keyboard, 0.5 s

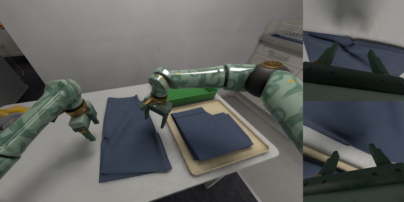R 14 437 348, -10 99 -8, -83 -4 56, 77. L -246 433 297, 12 99 2, -16 0 99, 76. Base. Head -15 42. Camera 526, 0 67 74, 100 0 0

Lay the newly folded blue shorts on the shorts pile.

R> a16 f9 w7 k2 e19 j2 x3 L> d18 f9 w15 q1 l3 x3
